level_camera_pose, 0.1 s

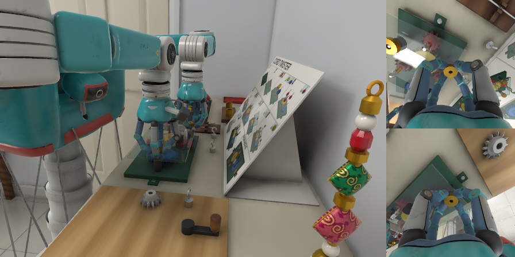R -74 247 529, 1 100 1, -100 1 2, 20, tips 0 -15 122, 16 0 121, 0 19 121, -17 0 122. L 1 244 715, 0 100 0, 45 0 89, 21, tips 0 17 122, 17 0 122, 0 -17 122, -17 0 122. Base. Camera 314, 1 34 94, 100 -3 0
R482562382501600501400501502020t500500500i500500500m500500500r500500500 L500561429500600500545500589021t500500500i500500500m500500500r500500500 B500500500

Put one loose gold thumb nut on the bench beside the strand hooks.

R481562382500600501413500451005t500512494i485500492m499481490r521500488 L500561429500600501545499589005t500490495i483503492m501514494r515503492
